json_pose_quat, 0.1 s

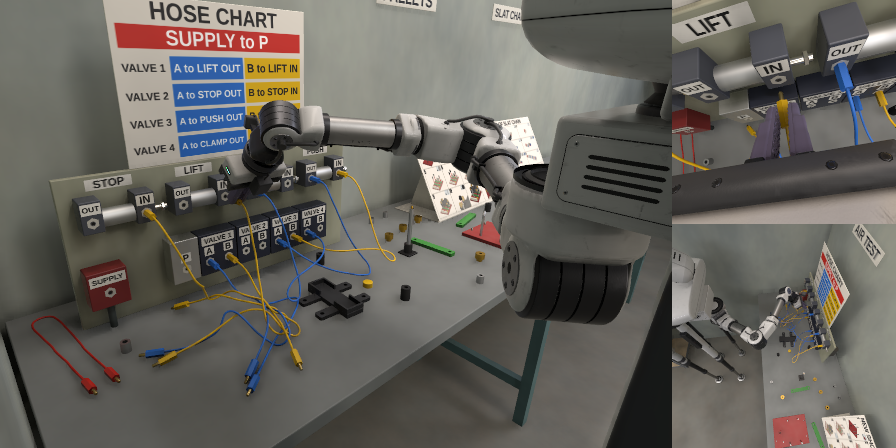R 846 57 237, 70 1 -72, 0 -100 -1, 11. Base. Camera 100 467 504, 69 -63 -36, -67 -74 2
{"arm": {"position": [0.846, 0.057, 0.237], "rotation": [0.005, -0.927, 0.001, -0.375], "gripper": 0.011}, "base": [0.000, 0.000, 0.000]}

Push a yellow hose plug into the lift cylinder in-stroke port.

{"arm": {"position": [0.850, 0.058, 0.235], "rotation": [0.006, -0.927, 0.000, -0.376], "gripper": 0.000}}
